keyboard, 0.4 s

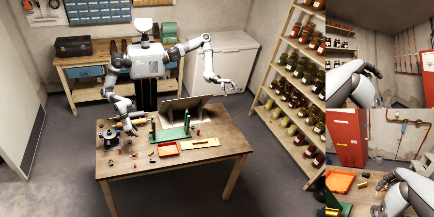R -181 1153 1033, 49 87 9, -1 10 -99, 21, tips 17 21 123, 26 72 125, 6 44 75, -13 41 66. L 488 907 1188, 33 57 -75, -81 58 9, 40, tips 17 -8 123, 27 -85 125, 6 -44 75, -13 -40 67. Base. Camera 1288, 1 66 75, 100 -1 0

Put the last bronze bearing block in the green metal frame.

R> d82 f39 s35 k2 q18 j2 z2
